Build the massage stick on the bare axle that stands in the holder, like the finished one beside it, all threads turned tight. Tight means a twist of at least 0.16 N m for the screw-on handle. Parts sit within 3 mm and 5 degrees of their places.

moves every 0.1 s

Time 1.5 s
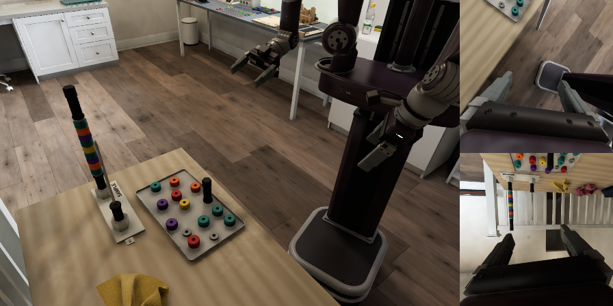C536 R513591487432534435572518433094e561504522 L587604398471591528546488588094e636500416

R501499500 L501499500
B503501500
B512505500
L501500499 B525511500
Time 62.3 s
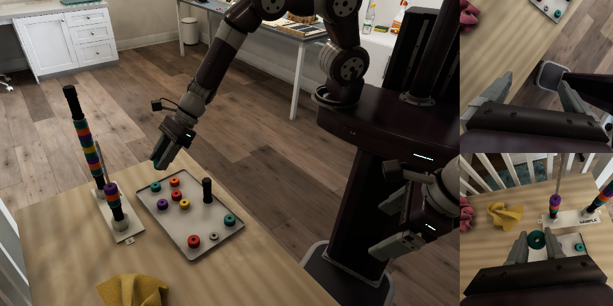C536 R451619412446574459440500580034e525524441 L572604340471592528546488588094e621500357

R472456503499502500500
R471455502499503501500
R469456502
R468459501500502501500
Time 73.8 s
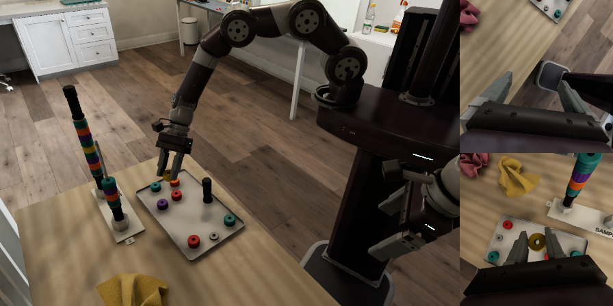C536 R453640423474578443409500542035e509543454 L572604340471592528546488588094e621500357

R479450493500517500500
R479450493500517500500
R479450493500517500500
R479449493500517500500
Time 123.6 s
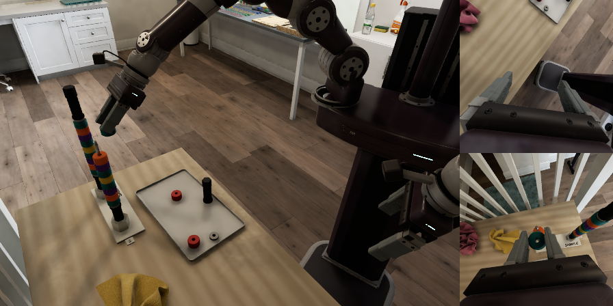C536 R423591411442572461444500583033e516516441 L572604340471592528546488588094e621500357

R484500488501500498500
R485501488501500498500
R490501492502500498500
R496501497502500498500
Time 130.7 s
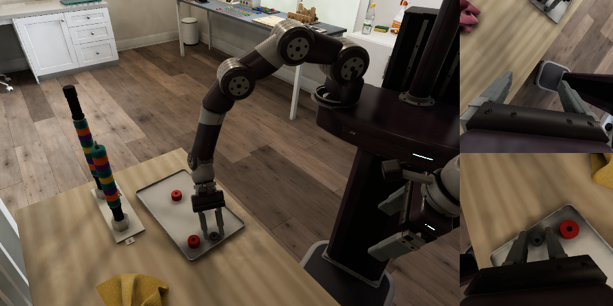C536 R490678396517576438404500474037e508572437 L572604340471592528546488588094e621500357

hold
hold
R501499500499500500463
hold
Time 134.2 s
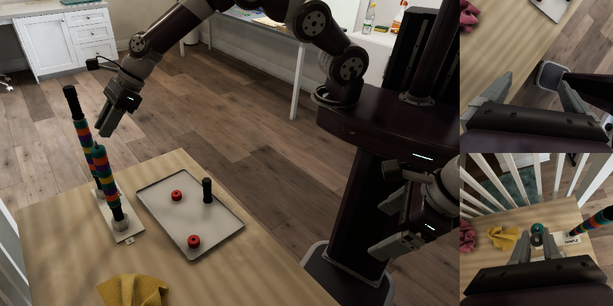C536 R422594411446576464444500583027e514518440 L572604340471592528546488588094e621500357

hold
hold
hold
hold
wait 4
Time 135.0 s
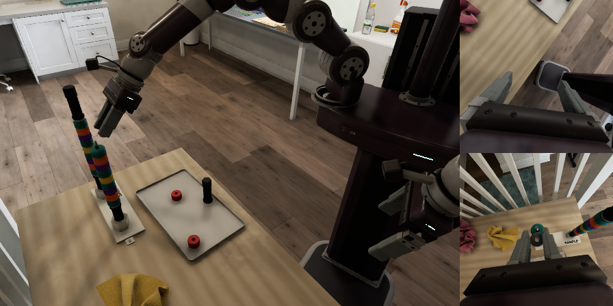C536 R422594411446576464444500583027e514518440 L572604340471592528546488588094e621500357

R496499497501500499500
R491499494501500498500
R489500491502500498500
R489501491502500497500
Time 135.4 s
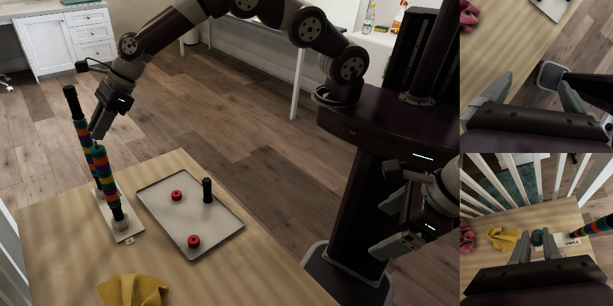C536 R417594408449579466444499583027e511522438 L572604340471592528546488588094e621500357

R493501494502500497500
R497501497502500497500
R500501499502500497500
R502502501502500498500
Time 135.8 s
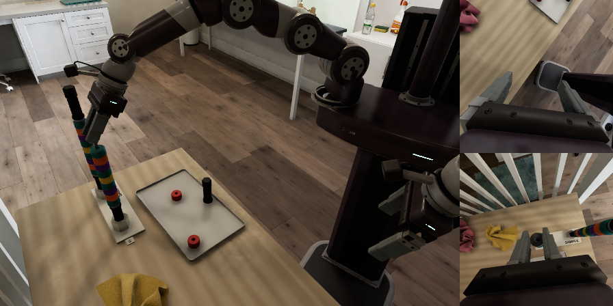C536 R416596407453582468444500583027e508527437 L572604340471592528546488588094e621499357

R502503501
R502504500
R501504499
R500505499
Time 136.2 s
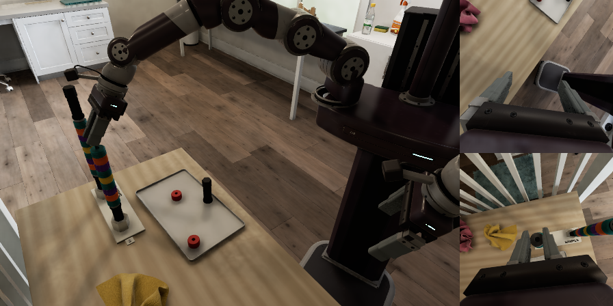C536 R415598407453583469444499583027e508529436 L572604340471592528546488588094e621500357

R500506500
R501506500499500501500
R502504500
hold
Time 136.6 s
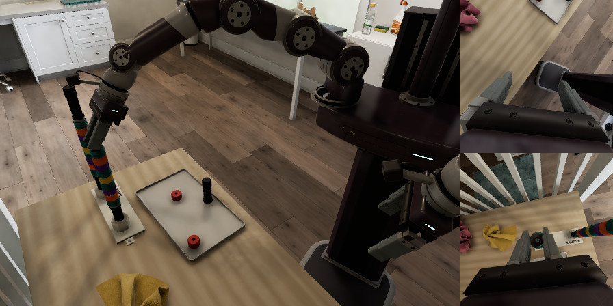C536 R415601406452582468444500583027e507530436 L572604340471592528546488588094e621500357

hold
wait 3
R502497500
hold
hold
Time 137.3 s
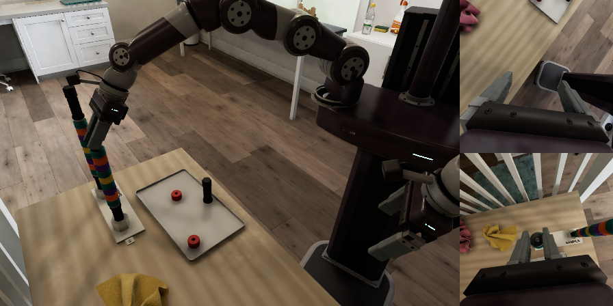C536 R415600406452582468444500583027e507530436 L572604340471592528546488588094e621500357

hold
R502499500499500502500
R503500501498500503500
R504501501496500505500
R504502502496500505500
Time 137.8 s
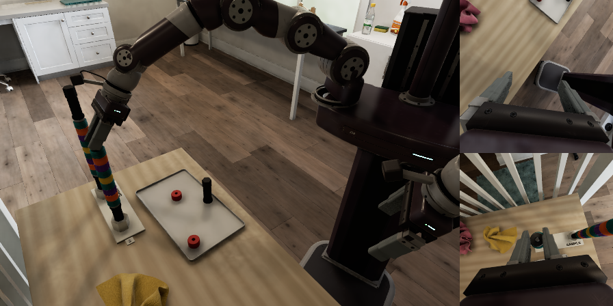C536 R416601406449579465444500583027e508528437 L572604340471592528546488588094e621500357

R503500502498500504500
R503499501499500502518
hold
hold
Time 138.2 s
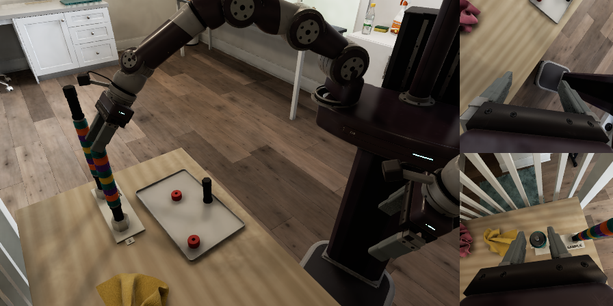C536 R416601407446576464444500583045e509527438 L572604340471592528546488588094e621500357

hold
hold
hold
R509500505
R518501512
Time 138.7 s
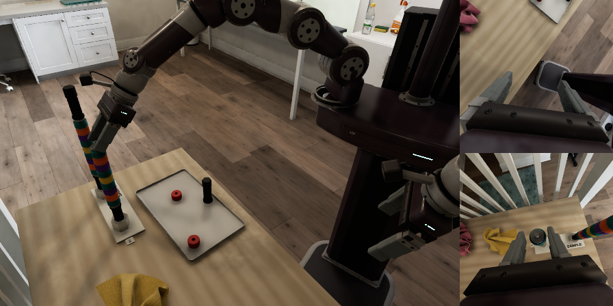C536 R418602408446576464444500583045e509526438 L572604340471592528546488588094e621500357

R530502520500499500500
R540505524501497499500
R540509521502492497500
R534514514503487495500
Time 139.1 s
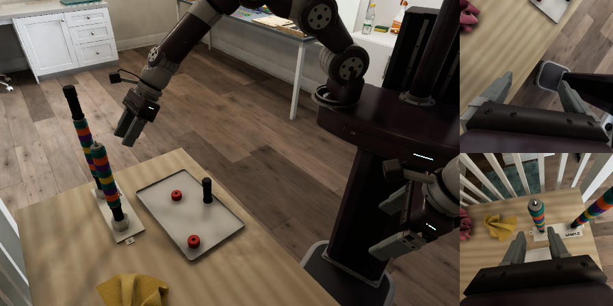C536 R433605417451578461437499578045e516518443 L572604340471592528546488588094e621500357

R527517509505483493500
R523517507506482493500
R523516506505482494500
R523515507505483495500
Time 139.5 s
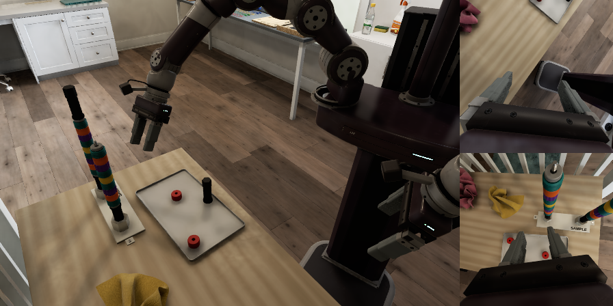C536 R442613420469585457419500559045e514520446 L572604340471592528546488588094e621500357

R523515507506483496500
R523514507507483496500
R523515507507483496500
R522515507507483497500
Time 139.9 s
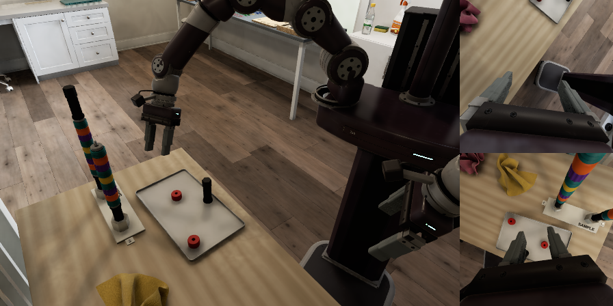C536 R452620423484590460407500537045e513522447 L572604340471592528546488588094e621500357

R521515507507482497500
R522515508507482497500
R522515508507483498500
R521514508508484499500
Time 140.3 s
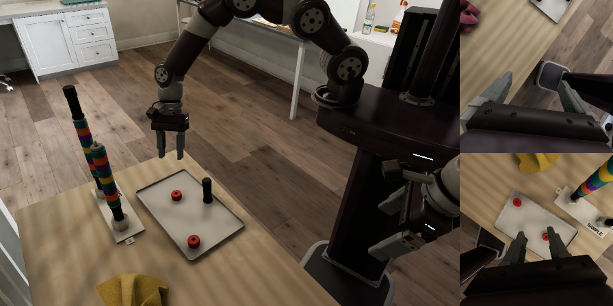C536 R460627427496595468401500512045e512524447 L572604340471592528546488588094e621500357

R521514508508483500500
R521514508507483500500
R520514509507483500500
R520515509508483501500
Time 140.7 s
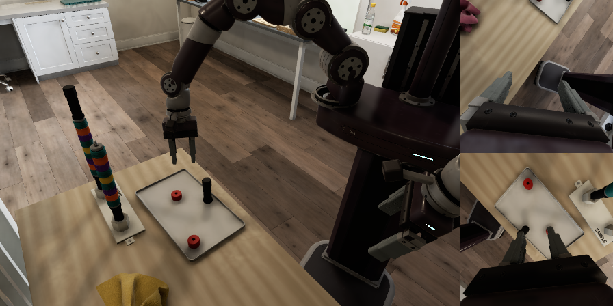C536 R467633430502597477401500489045e511525445 L572604340471592528546488588094e621500357

R520515509508483502500
R520514509508483502500
R520513509507483502500
R519514509507483502500
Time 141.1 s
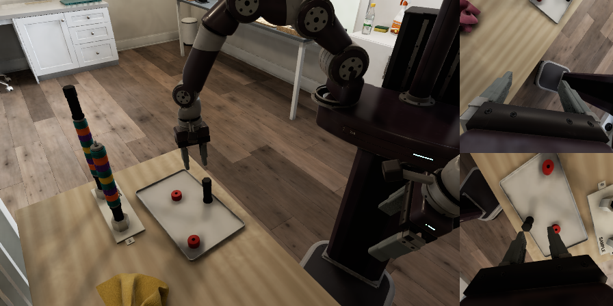C536 R476641434503600491408500461045e512526443 L572604340471592528546488588094e621500357

R519517509507483503500
R517520508506484504500
R513522505504490503500
R508521503503495501500
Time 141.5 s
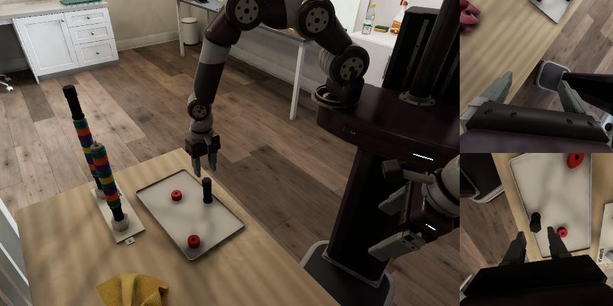C536 R482650437500600499417500444045e511529441 L572604340471592528546488588094e621500357

R503515501
R502507500
hold
hold
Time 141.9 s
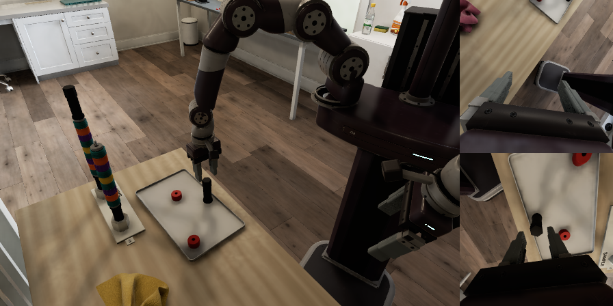C536 R482654437500600500418500443045e510533440 L572604340471592528546488588094e621500357

hold
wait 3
R501499501
R501500501
hold
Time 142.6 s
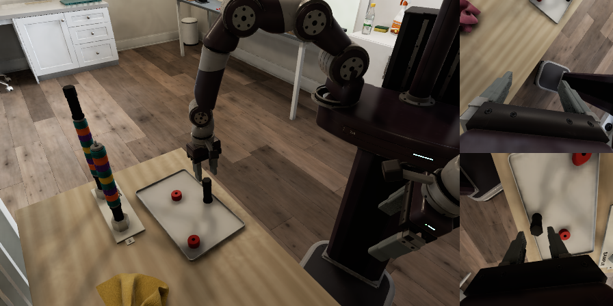C536 R482654437500600500418500443045e510533440 L572604340471592528546488588094e621500357

hold
R501499500
hold
R501500500
R501505500500501501500
R502512499500502501500
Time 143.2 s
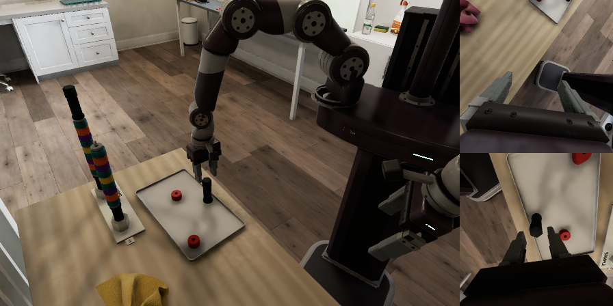C536 R482655437500600500417500444045e510534440 L572604340471592528546488588094e621500357

R502520499
R502524500
R501525501
R501522501
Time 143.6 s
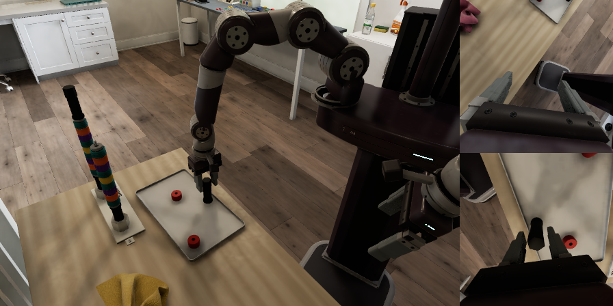C536 R482667437500600500417500445045e507543440 L572604340471592528546488588094e621500357

R501515500
R501507500
hold
R502499500
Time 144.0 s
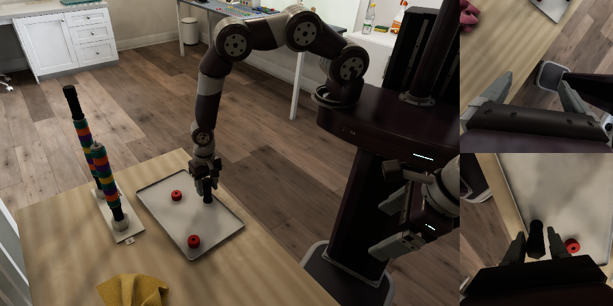C536 R482670437500600500417500445045e506547439 L572604340471592528546488588094e621500357

R502499500500500500460
R501499500500500500460
R501499500500500500460
hold
hold
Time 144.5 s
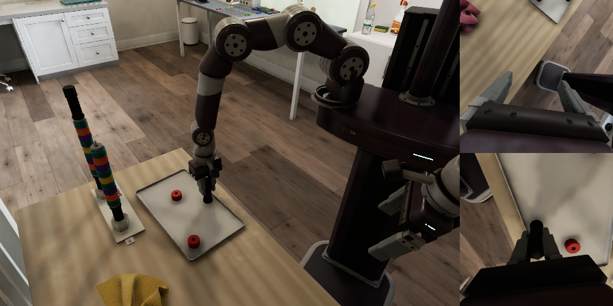C536 R482670437500600500417500445027e506547439 L572604340471592528546488588094e621500357

hold
R501491500
R501481500
R499470500500496500500
R499464499500492500500
